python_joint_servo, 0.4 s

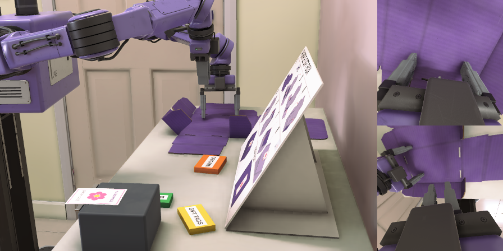R joints 102 28 90 85 -43 -99 94, 544 -40 943, 4 27 -96, -12 -96 -27, 20. L joints 93 29 77 75 -50 -83 -23, 587 94 798, 0 -25 -97, -100 0 0, 93. Torso joints 630. Base. Camera 591 -1302 1198, -7 95 -30, 100 7 -3
right.servo_j([1.782, 0.493, 1.563, 1.479, -0.749, -1.723, 1.648])
right.gripper.move(0.020)
left.servo_j([1.627, 0.508, 1.350, 1.318, -0.871, -1.446, -0.407])
left.gripper.move(0.093)
torso.move(0.630)
base.move(0.000, 0.000, 0.000)

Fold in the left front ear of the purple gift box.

right.servo_j([1.776, 0.466, 1.553, 1.541, -0.762, -1.798, 1.464])
right.gripper.move(0.042)
left.servo_j([1.609, 0.503, 1.344, 1.307, -0.882, -1.436, -0.420])
left.gripper.move(0.094)
